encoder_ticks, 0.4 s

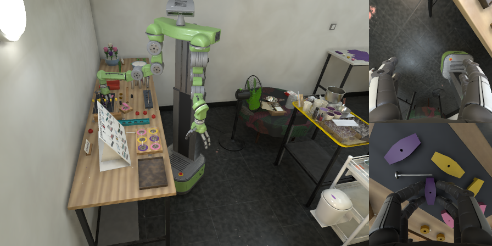R joints 57 -4 62 31 35 -109 69, 328 -577 23, -1 0 -100, -1 -100 0, 22, tips 18 -19 147, 18 19 147, -18 19 147, -18 -19 147. L joints 36 -25 82 52 54 -140 108, 397 428 143, 0 0 -100, 0 -100 0, 126, tips 18 74 147, 18 -74 147, -18 -74 147, -18 74 147. Torso joints 805. Base. Camera 1407 1015 1122, -67 -46 -58, -59 81 4
2694,1998,2757,2405,2442,810,2833,22,18,-19,147,18,19,147,-18,19,147,-18,-19,147,2459,1763,2985,2640,2663,452,3276,126,18,74,147,18,-74,147,-18,-74,147,-18,74,147,805,0,0,2048

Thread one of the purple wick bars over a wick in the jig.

2693,2000,2758,2404,2443,809,2834,2,18,-14,147,18,13,146,-18,13,146,-18,-13,145,2459,1763,2985,2640,2663,452,3276,126,18,74,147,18,-74,147,-18,-74,147,-18,74,147,805,0,0,2048
